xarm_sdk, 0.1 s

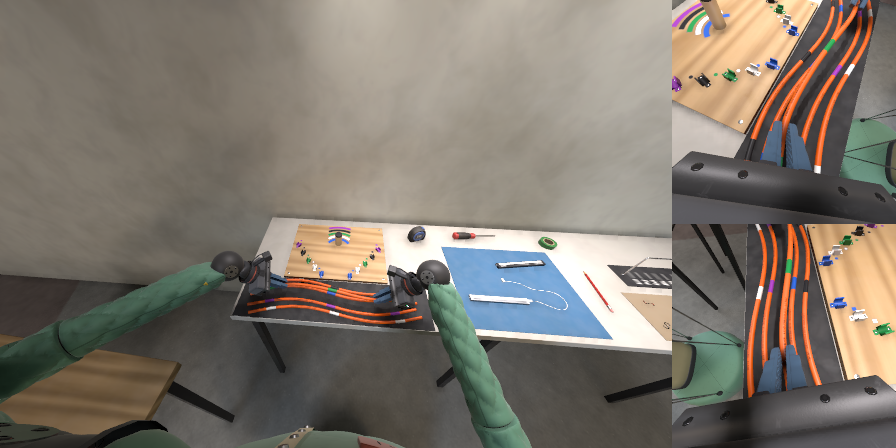R 542 -101 55, 4 64 -77, 99 8 12, 8. L 575 230 54, 25 -61 -75, -96 -24 -12, 8. Camera 140 9 750, 74 6 -67, 8 -100 0
right.set_servo_cartesian([542.3, -101.4, 54.6, 170.8, -39.1, 100.7])
right.set_gripper_position(62)
left.set_servo_cartesian([574.5, 229.9, 54.3, -170.9, -40.4, -81.8])
left.set_gripper_position(62)

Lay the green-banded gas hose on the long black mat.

right.set_servo_cartesian([538.8, -101.9, 34.5, 176.0, -39.0, 102.4])
right.set_gripper_position(1)
left.set_servo_cartesian([570.2, 230.2, 33.8, -175.5, -39.6, -78.9])
left.set_gripper_position(1)
